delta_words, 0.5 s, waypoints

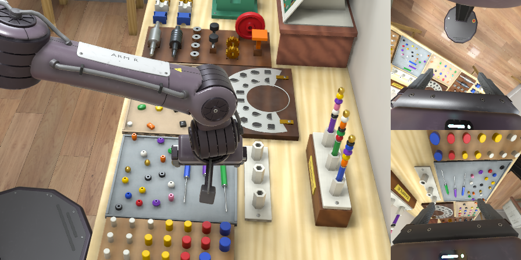R 38 762 710, -1 85 52, -100 0 -2, 105. L -278 509 1105, 0 100 0, -42 0 91, 110. Base. Camera 922, 1 69 72, 100 -2 0

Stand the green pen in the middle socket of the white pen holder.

R right 42 down 113 away 82 tipaway 0 close 83 L right 1 B500500500
